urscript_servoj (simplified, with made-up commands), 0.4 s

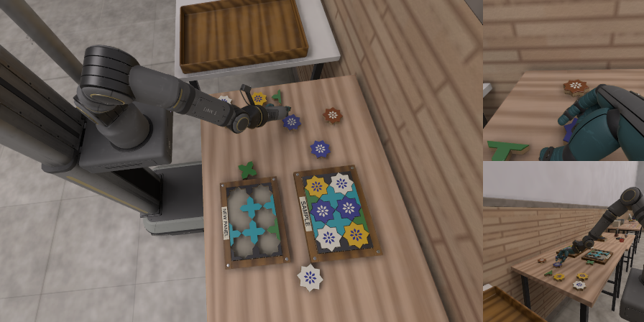R joints 42 39 33 115 -62 -22 79, 560 31 913, 22 69 -69, 95 -30 -1, 21, tips 13 16 105, 13 63 106, 6 36 62. Torso joints 561. Base. Camera 445 -450 1586, -4 41 -91, 99 -9 -8
servoj([0.7246, 0.6766, 0.5730, 2.0084, -1.0825, -0.3823, 1.3848])
rq_move(189)
set_thumb([0.013, 0.016, 0.105])
set_index([0.013, 0.063, 0.106])
set_middle([0.006, 0.036, 0.062])
set_torso([0.561])
set_base([0.000, 0.000, 0.0000])

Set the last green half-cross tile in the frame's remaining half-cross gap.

servoj([0.6735, 0.9035, 0.6278, 1.8119, -1.5033, -0.3943, 1.6137])
rq_move(188)
set_thumb([0.012, 0.016, 0.105])
